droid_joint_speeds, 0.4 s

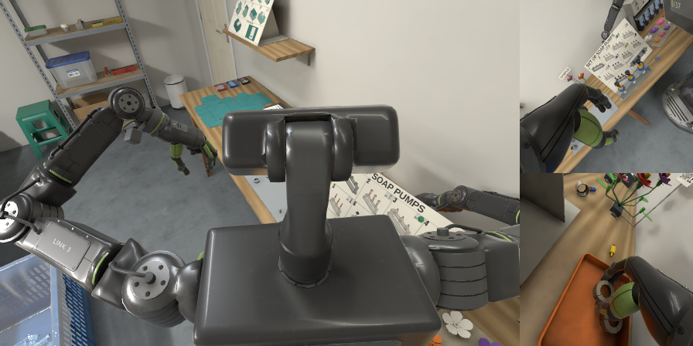R joints 51 74 -82 77 110 -24 -35, 467 -477 19, 0 0 -100, 94 33 0, 34, tips 15 23 124, 24 72 125, 7 73 125, -10 42 56, -22 42 51. L joints 102 66 -73 109 125 -84 -31, 379 220 406, 0 0 -100, -16 99 0, 41, tips 15 -19 124, 23 -75 126, 7 -75 126, -10 -41 66, -21 -39 59. Torso joints 457. Base. Camera -184 35 849, 76 4 -65, -3 -100 -9

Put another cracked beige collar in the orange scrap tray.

[0.00, 0.01, 0.02, 0.00, 0.03, -0.03, -0.05, 0.62, -0.005, -0.059, 0.015, 0.003, 0.034, 0.008, 0.001, 0.031, 0.008, 0.000, 0.000, 0.000, 0.000, 0.000, 0.000, 0.00, 0.00, 0.00, 0.00, 0.00, 0.00, 0.00, 0.58, 0.000, 0.000, 0.000, 0.000, 0.000, 0.000, 0.000, 0.000, 0.000, 0.000, 0.000, 0.000, 0.000, 0.000, 0.000, 0.000, 0.000, 0.000, 0.000]
